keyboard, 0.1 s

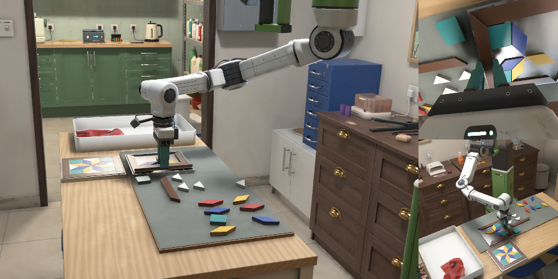R -135 513 1471, 0 100 0, -28 0 96, 23. Base. Camera 565, 1 28 96, 100 -2 0

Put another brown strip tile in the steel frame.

> f3 x4
